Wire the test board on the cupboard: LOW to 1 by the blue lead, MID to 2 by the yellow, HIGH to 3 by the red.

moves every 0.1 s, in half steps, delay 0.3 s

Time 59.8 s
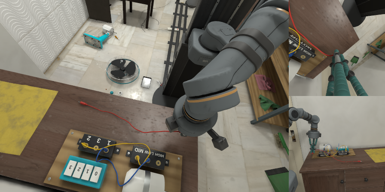C559 R546618282516598507513491599014e572528317

R465498464474466534500
R465502464472466533500
R466506465471464530500
R468510466468464528500
R473514470469468525500
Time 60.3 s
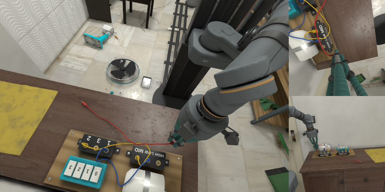C559 R536616272484598485479511597014e585524322

R477516475471472521500
R480520478478478516500
R481522479485486512500
R487518482491492509500
R497510489499496506500
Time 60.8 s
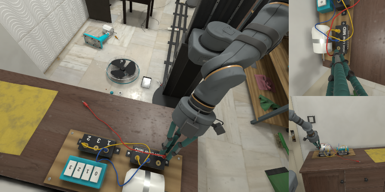C559 R529619263472584453447527580014e588526330

R500502496502500505500
hold
hold
hold
hold
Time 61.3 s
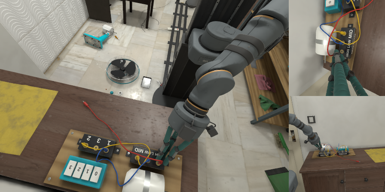C559 R527622260469580448441526576014e587532331

R503510504
R506518505501500503500
R508520506503500504500
R509518505503500504500
R502514501
R495510497
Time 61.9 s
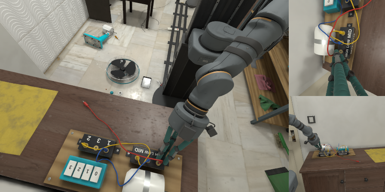C559 R527625260468580448441526576014e588533331

R493508496
R493508496
R495506497
R494508499
R496508500
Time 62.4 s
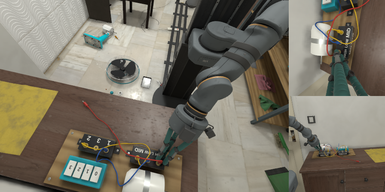C559 R527628260467580449440524576014e587535331

R497510501
R497510501
hold
hold
hold
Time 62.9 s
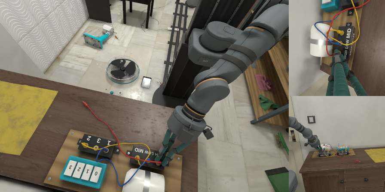C559 R527629260467579449440525576014e587537330

R501508503
R503514504
R502518505
R502520505
R503524504
R504528505
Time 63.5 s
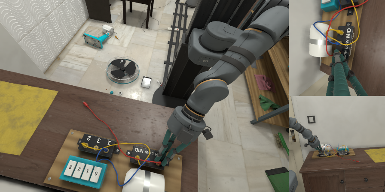C559 R527630260467579448440525576014e587538331

R503526504
R504530505
R504534506
R504538506
hold
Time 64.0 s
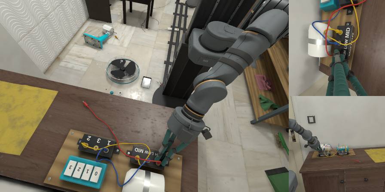C559 R527631260466578448440525576014e587540331

R504536505
R503526504
R502516501
R500508500
R500500500
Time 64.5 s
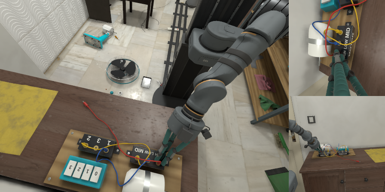C559 R527632260465577447440525576014e588541332

hold
hold
R500500500500500500514
hold
hold
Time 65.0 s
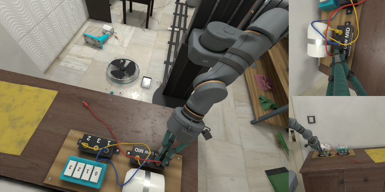C559 R527631260467580449440524576014e587538330

hold
hold
hold
R499500502
R503490511
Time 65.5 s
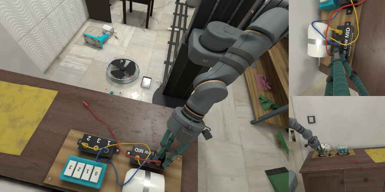C559 R527631260467580449440524576027e587538330

R505476525501500498500
R503462542506496496500
R495454554513492493500
R480452557522482487500
R465454561533472483500
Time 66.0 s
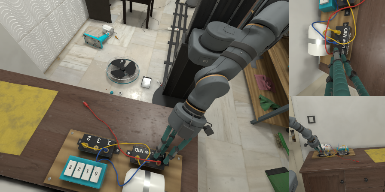C559 R528626265469581450440524576029e588533334

R450460562539468484500
R442466560542466488500
R435472557541466490500
R429476556543466491500
R422484552541466494500
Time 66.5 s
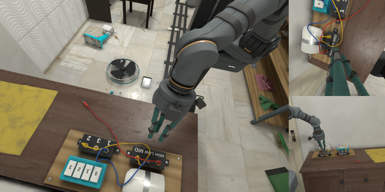C559 R518614281489595471424511564029e574525331

R418488550541466499500e406534463
R416494547540466500500e410540465
R415502544541466503500e417544464
R411510542541466508500
R413516539540466509500
